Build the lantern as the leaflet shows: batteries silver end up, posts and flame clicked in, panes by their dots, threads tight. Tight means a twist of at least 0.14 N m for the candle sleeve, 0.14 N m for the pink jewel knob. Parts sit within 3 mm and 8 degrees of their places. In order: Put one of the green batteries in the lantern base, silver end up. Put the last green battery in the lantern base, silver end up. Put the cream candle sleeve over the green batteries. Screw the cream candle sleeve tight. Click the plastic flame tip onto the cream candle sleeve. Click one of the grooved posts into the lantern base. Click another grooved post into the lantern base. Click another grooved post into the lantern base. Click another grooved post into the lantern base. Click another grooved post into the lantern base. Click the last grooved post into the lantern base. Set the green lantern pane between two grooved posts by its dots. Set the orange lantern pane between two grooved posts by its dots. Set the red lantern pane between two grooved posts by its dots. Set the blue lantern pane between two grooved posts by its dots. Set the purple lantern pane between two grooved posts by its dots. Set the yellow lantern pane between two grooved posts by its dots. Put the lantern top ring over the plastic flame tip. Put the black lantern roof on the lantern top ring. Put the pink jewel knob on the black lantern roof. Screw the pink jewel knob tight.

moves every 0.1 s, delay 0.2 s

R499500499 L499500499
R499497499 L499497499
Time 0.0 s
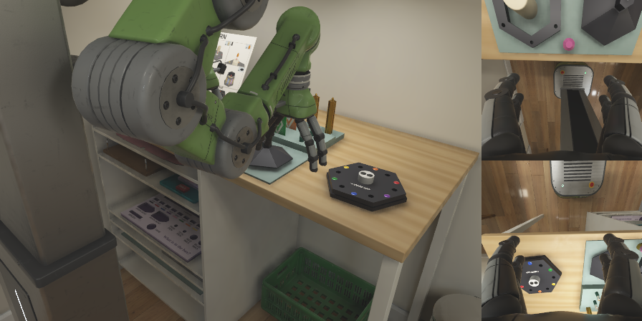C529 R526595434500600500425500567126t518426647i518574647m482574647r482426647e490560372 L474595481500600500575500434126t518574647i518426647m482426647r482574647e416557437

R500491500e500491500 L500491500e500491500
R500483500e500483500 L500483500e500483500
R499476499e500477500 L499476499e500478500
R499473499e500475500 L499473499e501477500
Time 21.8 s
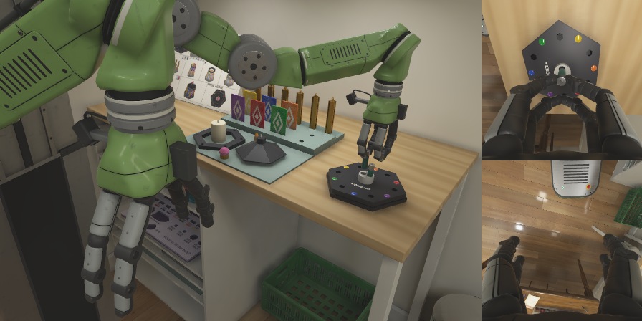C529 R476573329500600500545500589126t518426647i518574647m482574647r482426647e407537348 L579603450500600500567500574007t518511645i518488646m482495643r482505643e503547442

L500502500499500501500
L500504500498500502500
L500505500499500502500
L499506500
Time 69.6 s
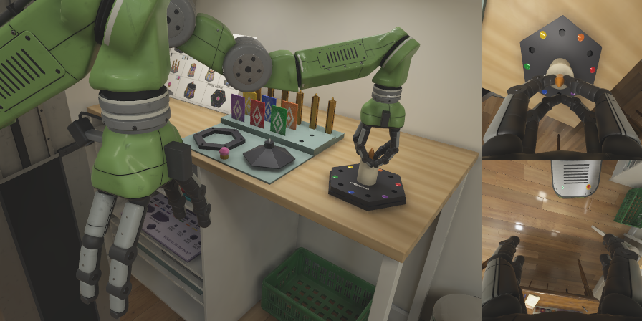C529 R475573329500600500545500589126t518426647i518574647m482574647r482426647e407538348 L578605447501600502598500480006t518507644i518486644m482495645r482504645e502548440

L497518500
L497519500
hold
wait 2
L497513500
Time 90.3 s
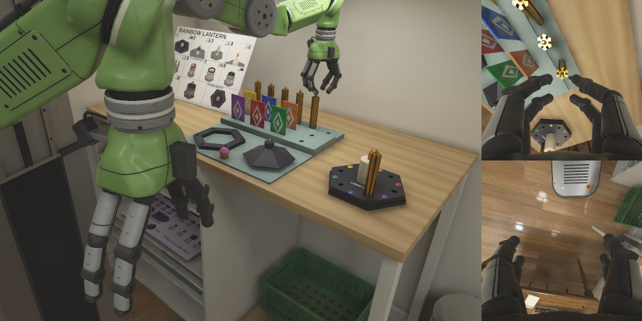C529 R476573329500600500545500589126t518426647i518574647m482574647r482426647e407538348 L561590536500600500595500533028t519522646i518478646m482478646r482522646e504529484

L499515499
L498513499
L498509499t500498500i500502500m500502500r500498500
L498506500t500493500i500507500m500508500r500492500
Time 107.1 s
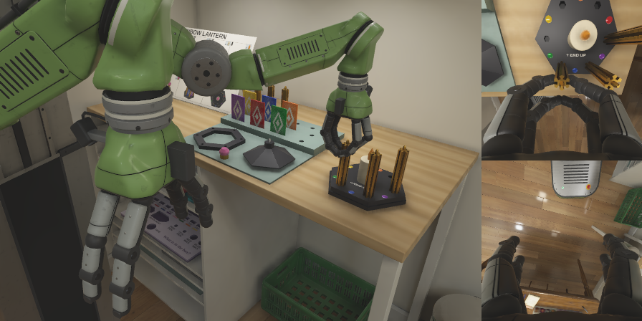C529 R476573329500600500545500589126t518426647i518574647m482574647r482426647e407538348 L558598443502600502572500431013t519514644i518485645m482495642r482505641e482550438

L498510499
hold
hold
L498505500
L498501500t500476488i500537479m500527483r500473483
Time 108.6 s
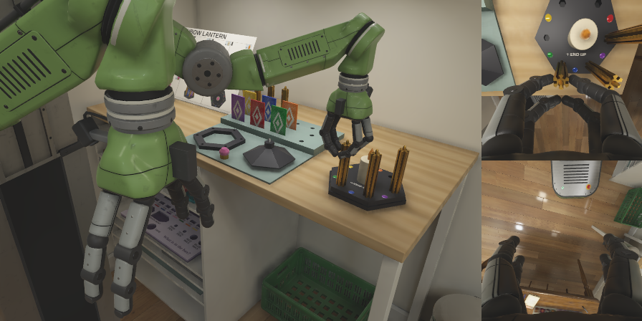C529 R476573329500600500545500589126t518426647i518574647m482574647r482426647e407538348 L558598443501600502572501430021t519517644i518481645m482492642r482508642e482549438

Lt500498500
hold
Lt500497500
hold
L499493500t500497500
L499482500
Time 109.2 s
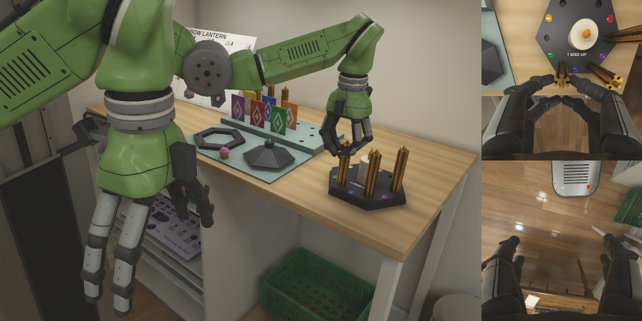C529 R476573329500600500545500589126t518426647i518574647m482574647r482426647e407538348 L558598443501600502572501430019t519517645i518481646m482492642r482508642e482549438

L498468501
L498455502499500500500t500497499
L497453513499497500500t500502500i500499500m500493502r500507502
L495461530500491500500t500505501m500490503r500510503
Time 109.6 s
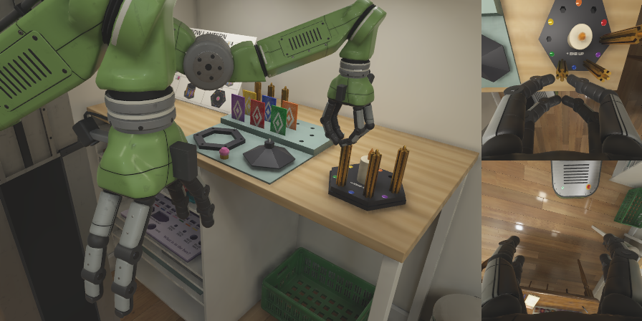C529 R476573329500600500545500589126t518426647i518574647m482574647r482426647e407538348 L558583444501600501572500431017t519514644i518482646m482492642r482508642e483544438

L493476546500486501500t500507502i500497501m500489504r500511504
L492492555500485501500m500492503r500508503
L492501559500484500500m500495501r500505502
L491504559500483500500
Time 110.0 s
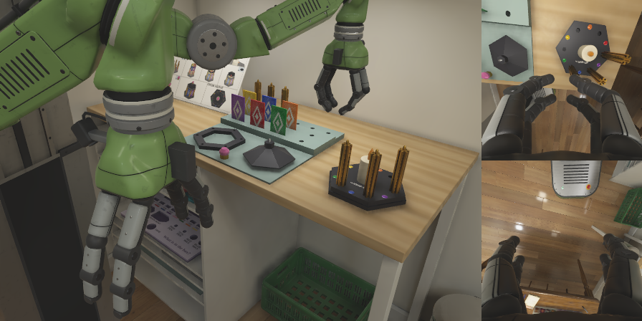C529 R476573329500600500545500589126t518426647i518574647m482574647r482426647e407538348 L554575464501600501584500446026t519521646i518479646m482480647r482519646e483537444

L491504559500483500500t499501500i500499500r500502500
L491504559501484501500m500499500
L491504558501484500500
L491504558501484500500
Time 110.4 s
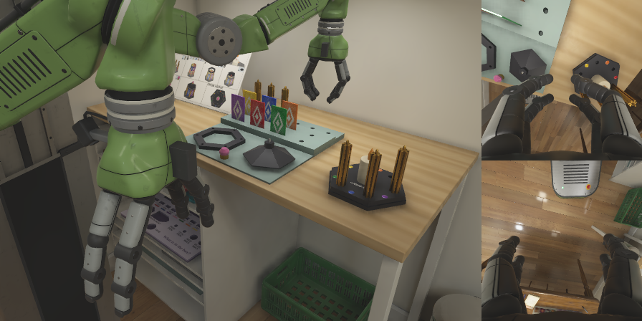C529 R476573329500600500545500589126t518426647i518574647m482574647r482426647e407538348 L551577487500600500594500466028t518522646i518478647m482479646r482521647e485537453

L490504558501483500500
L491504559501483500500
L491504559501484499500
L491503558501484499500
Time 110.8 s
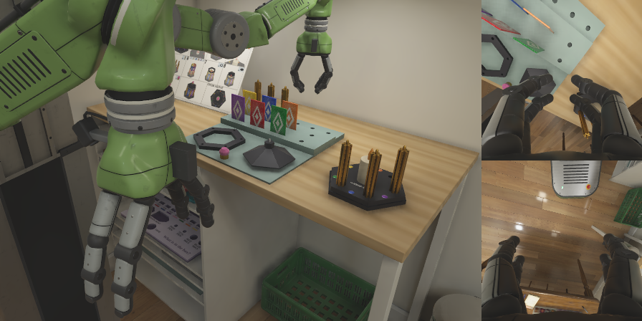C529 R476573329500600500545500589126t518426647i518574647m482574647r482426647e407538348 L546579515499600499600501494028t518522646i518478647m482478646r482522646e489536466

L490503558501484499500
L491503558501483499500
L491505556501483499500
L492509553502483499500
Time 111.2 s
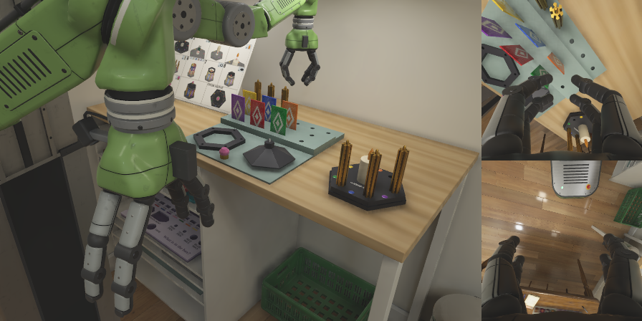C529 R476573329500600500545500589126t518426647i518574647m482574647r482426647e407538348 L542581537500600499599500515028t518522646i518478647m482478646r482522646e492532481

L494513541502487499500
L496516525
L498514510
Le501495502
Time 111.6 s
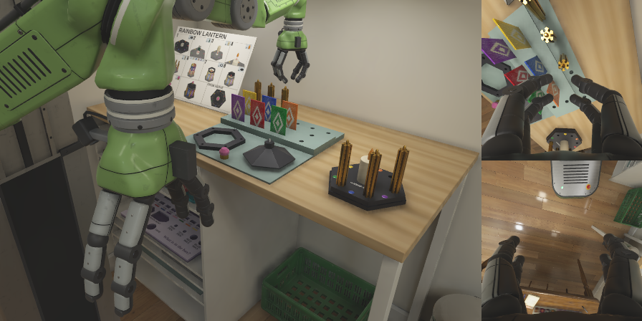C529 R476573329500600500545500589126t518426647i518574647m482574647r482426647e407538348 L539588556500600499595501533028t518522646i518478647m482478646r482522646e493526493

hold
L500499499501500500500
hold
hold
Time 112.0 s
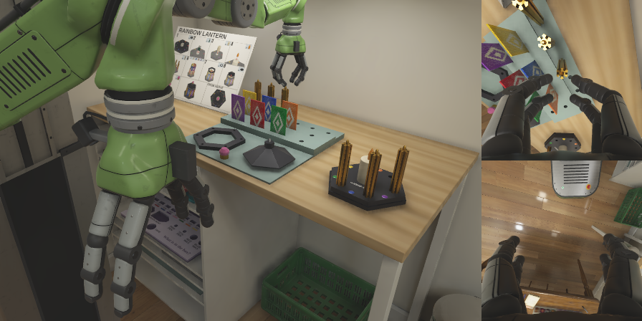C529 R476573329500600500545500589126t518426647i518574647m482574647r482426647e407538348 L539589556500600500595500533028t518522646i518478647m482478646r482522646e493525493

L499505500
L499512500
L499515500
L499515499
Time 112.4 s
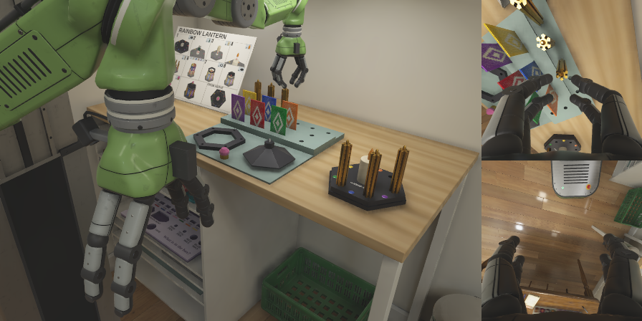C529 R476573329500600500545500589126t518426647i518574647m482574647r482426647e407538348 L539593556500600500595500533028t518522646i518478647m482478646r482522646e494526494

L499513499
L499509499t500498500i500503500m500502500r500497500
L499506499t500492500i500508500m500508500r500492500
L498505499t500496500i500503500m500503500r500497500
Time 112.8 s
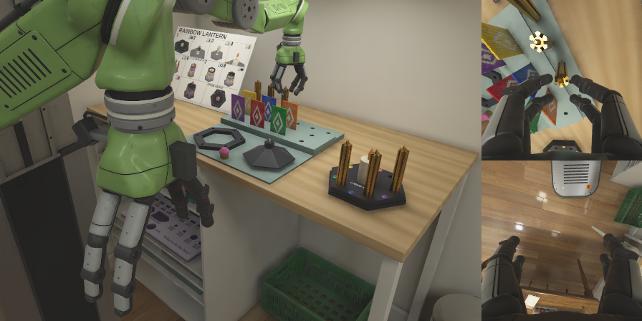C529 R476573329500600500545500589126t518426647i518574647m482574647r482426647e407538348 L539597556500600500595500533027t518521646i518479647m482479646r482521646e494526494

L498502499t500491497i500514495m500514495r500486495
L498500499t500480490i500531484m500530485r500470484
Lt500469481i500544470m500542471r500458471
Lt500468480i500545468m500534475r500466475
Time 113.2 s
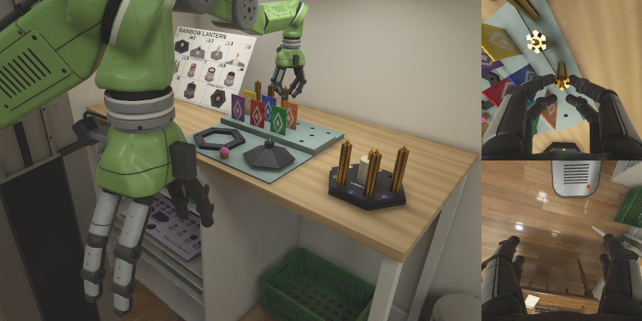C529 R476573329500600500545500589126t518426647i518574647m482574647r482426647e407538348 L539599556500600500595500533015t518515645i518485645m482495641r482505641e494527494

Lt501467480
Lt501468481
Li500545468m500533476
hold
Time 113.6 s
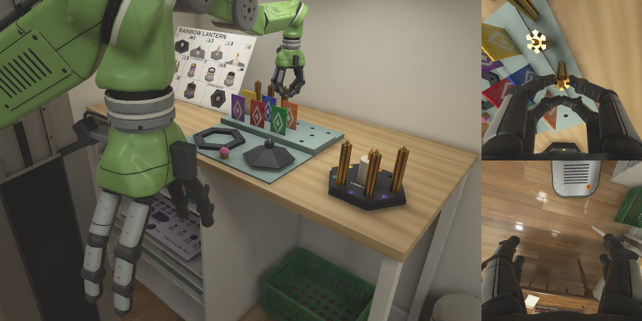C529 R476573329500600500545500589126t518426647i518574647m482574647r482426647e407538348 L539599556500600500595500533014t519514645i518485645m482495641r482505641e494527494

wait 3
L499498499
hold
hold
L499499499
hold
L499497499
L499487499
L499474499
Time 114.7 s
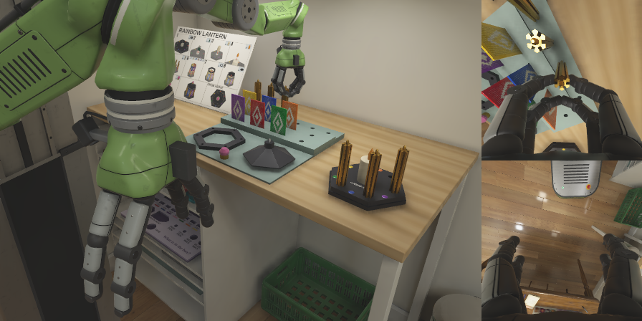C529 R476573329500600500545500589126t518426647i518574647m482574647r482426647e407538348 L539599556500600500595500533014t519514645i518485645m482495641r482505641e494527494

L501460495
L504454488500498500500
L513463472499492500500
L522477456499487500500
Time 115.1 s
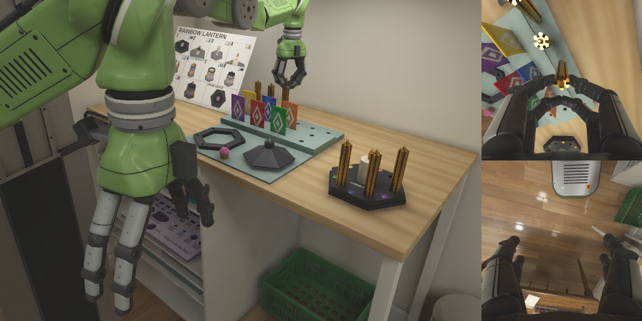C529 R476573329500600500545500589126t518426647i518574647m482574647r482426647e407538348 L540587555500600501594499533014t519514645i518485645m482495641r482505641e494525492

L528491448499485501500
L530498446499484501500
L530501446499484500500
L529501446500485500500
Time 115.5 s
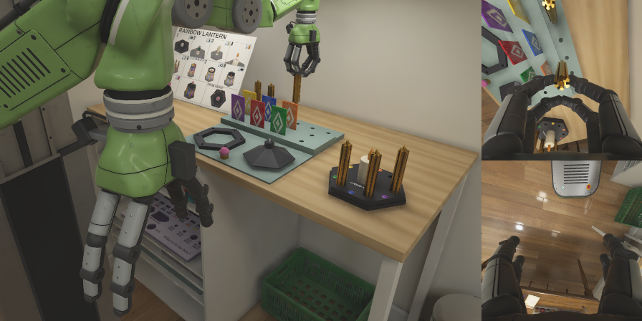C529 R476573329500600500545500589126t518426647i518574647m482574647r482426647e407538348 L553579534500600500585500553014t519514645i518485645m482495641r482505641e498529481

L528501446500485500500t499468481i501545468
L528500446499485500500i501545468
L528500446499485500500i501545468
L529500447499485500500i501545468
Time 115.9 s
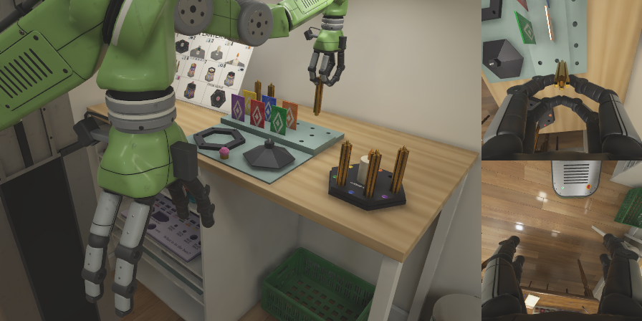C529 R476573329500600500545500589126t518426647i518574647m482574647r482426647e407538348 L565579514500600501573499569014t518514645i518485645m482495641r482505641e503533470

L529501447499485500500i501545468
L528500447500485499500i501545468
L528500446500485499500i501545468
L528500446500485499500i501545468
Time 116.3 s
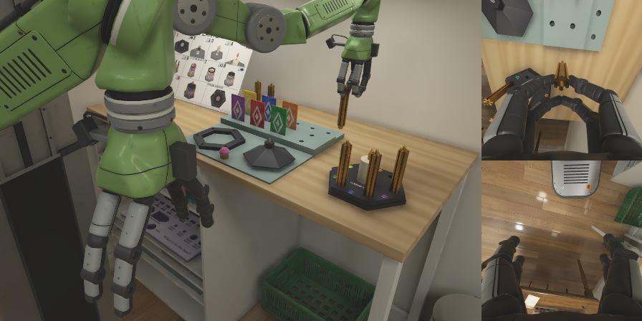C529 R476573329500600500545500589126t518426647i518574647m482574647r482426647e407538348 L579580491499600500555500583014t518514645i518485645m482495641r482505641e511533460

L528500447499485499500i501545468
L527503448499485499500i501545468
L523512456500487499500i501545468
L518521465500490499500i501545468
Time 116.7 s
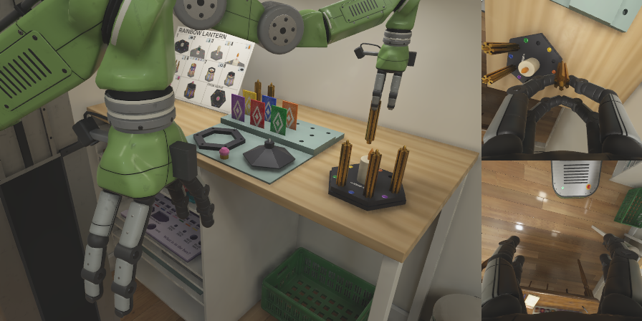C529 R476573329500600500545500589126t518426647i518574647m482574647r482426647e407538348 L594581466500600500532500595014t518514645i518485645m482495641r482505641e519530450

L510524480499494499500i501545468
L503521492i501545468
L499512499i501545468
Li501545468
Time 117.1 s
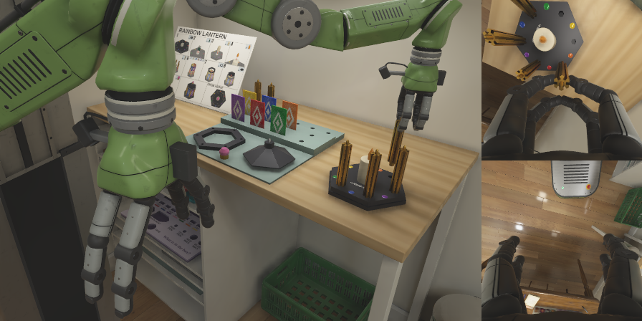C529 R477573329500600500545500589126t518426647i518574647m482574647r482426647e407538348 L600591456499600500523500597014t518514645i518485645m482495641r482505641e524528446

L498499500
hold
hold
hold
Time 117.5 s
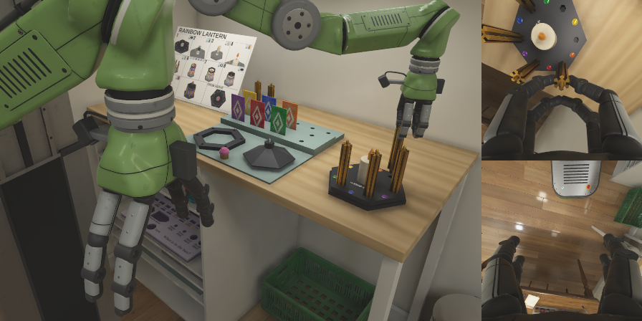C529 R476573329500600500545500589126t518426647i518574647m482574647r482426647e407538348 L600592456500600500523500597014t518514645i518485645m482495641r482505641e523528446

L500501500500499501500
L501503500499498502500
L501503499
L499503500
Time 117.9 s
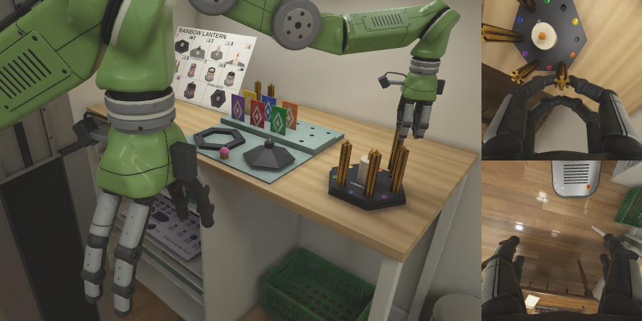C529 R476573329500600500545500589126t518426647i518574647m482574647r482426647e407538348 L600593456499600500522501598014t518514645i518485645m482495641r482505641e525526446

L498503499
L498502500
L498502499
L498502500
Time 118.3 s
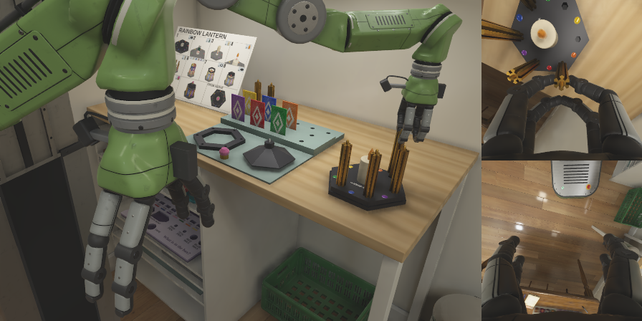C529 R476573329500600500545500589126t518426647i518574647m482574647r482426647e407538348 L601595456498600499521502598014t518514645i518485645m482495641r482505641e525525446

L498501500
L498500500
hold
hold
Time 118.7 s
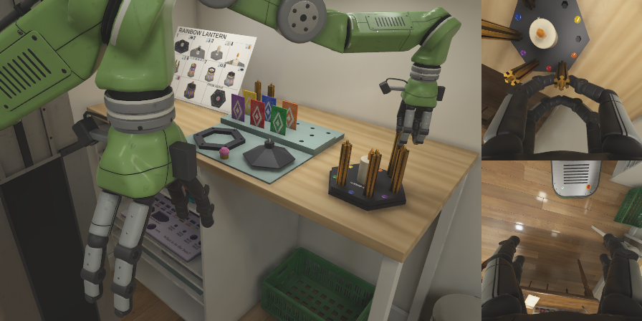C529 R476573329500600500545500589126t518426647i518574647m482574647r482426647e407538348 L601596456498600499521502598014t518514645i518485645m482495641r482505641e526525446

L498498499
hold
hold
L497498499
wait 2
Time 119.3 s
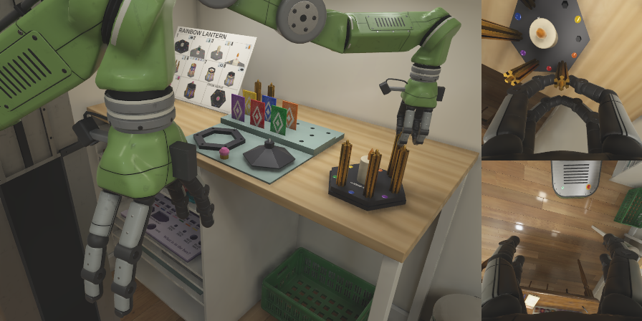C529 R476573329500600500545500589126t518426647i518574647m482574647r482426647e407538348 L600596456498600499521502598014t518514645i518485645m482495641r482505641e525525446

hold
L498501500
L498503500
L498504499
L498504499
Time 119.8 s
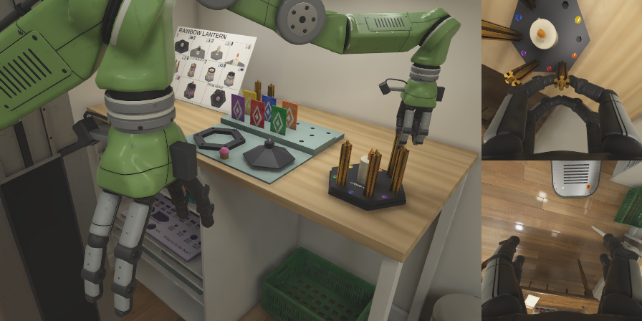C529 R476573329500600500545500589126t518426647i518574647m482574647r482426647e407538348 L600597456498600499521502598014t518514645i518485645m482495641r482505641e525525446

L498506500
L497508500
L497510500
L497511499
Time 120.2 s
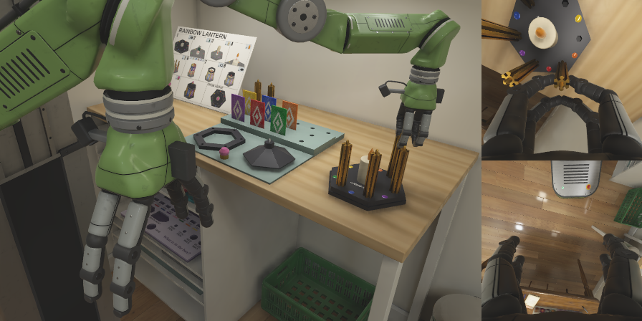C529 R476573329500600500545500589126t518426647i518574647m482574647r482426647e407538348 L601598456499600499521501598013t518514645i518485645m482495641r482505641e526524446

L497511499
hold
hold
L497506499
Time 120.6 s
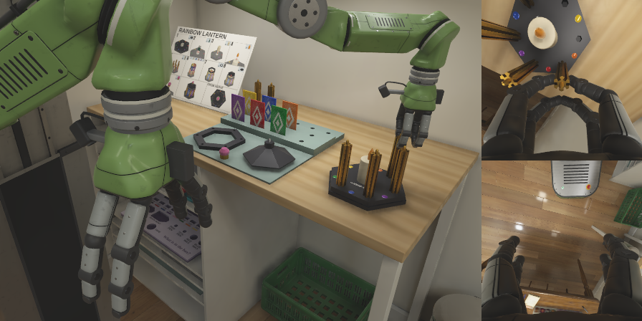C529 R476573329500600500545500589126t518426647i518574647m482574647r482426647e407538348 L601598456498600499521501598013t518514645i518485645m482495641r482505641e527523446

L497501499t501475487i500536479m500526483r500474483
L498500499t500491496i500514495m500510495r500490495
L499500499t500500499i500500501m500500501r500500501
Lt500501500i500499500m500499500r500501500
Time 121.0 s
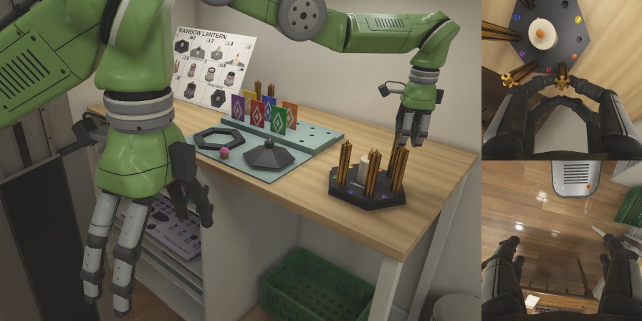C529 R477573329500600500545500589126t518426647i518574647m482574647r482426647e407538348 L600598456498600499521502598015t518515645i518484645m482495642r482505642e526525446

Lt500501500i500499500m500499500r500501500
L498500500t500501500i500499499m500499499r500501499
hold
hold
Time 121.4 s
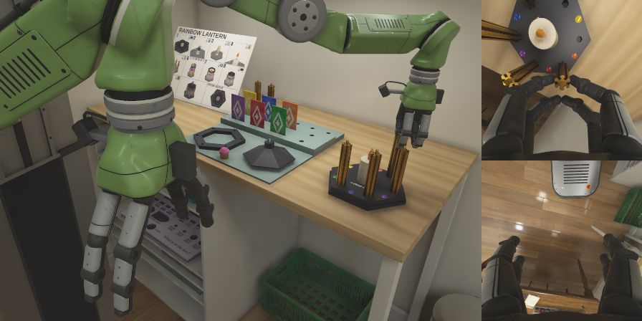C529 R476573329500600500545500589126t518426647i518574647m482574647r482426647e407538348 L600598456498600499521502598019t518518645i518483646m482493642r482507642e526525446

Li500499500
hold
hold
L498498500i500501500
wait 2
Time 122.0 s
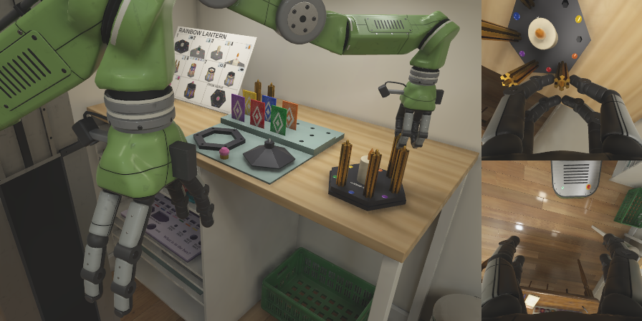C529 R476573329500600500545500589126t518426647i518574647m482574647r482426647e407538348 L600598456498600499521502598020t518518645i518482645m482492642r482508642e525525446

L498487500501500500500t500499500
L498473500502500499500t500498500
L497458501
L494451504500501500500t499500500m500498501r500502501
L486456519500505501500t500502501i500499501m500492503r500508503
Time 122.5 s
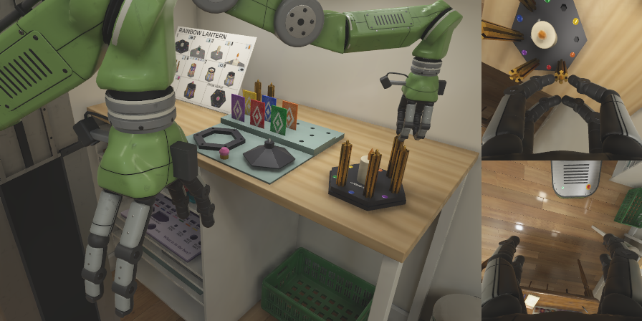C529 R476573329500600500545500589126t518426647i518574647m482574647r482426647e407538348 L600588457499600501521500598018t518516645i518482645m482492642r482508642e524527446

L477469534500509501500t500505501i500497501m500489504r500511504
L470485545500512501500i500496501m500490503r500510503
L467498550500513501500t501503501m500493502r500507502
L466505552500514501500m500496501r500504501
